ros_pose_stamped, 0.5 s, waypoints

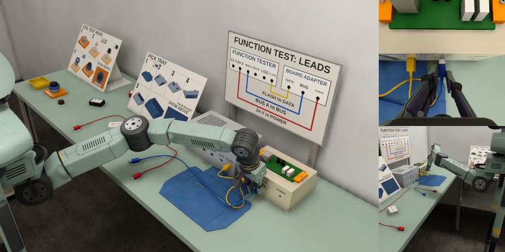R 804 -441 68, 37 0 -93, 0 -100 0, 16. Base. Camera -4 -968 909, 58 62 -53, 73 -68 0
pose: {position: {x: 0.8043, y: -0.4412, z: 0.0684}, orientation: {x: 0.982, y: 0.000, z: 0.189, w: 0.001}}
gripper: {position: 0.0160}
base: {forward: 0.0000, left: 0.0000, turn_left: 0.000}

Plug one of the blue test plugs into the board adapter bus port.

pose: {position: {x: 0.8156, y: -0.4417, z: 0.0683}, orientation: {x: 0.981, y: 0.000, z: 0.192, w: 0.004}}
gripper: {position: 0.0001}
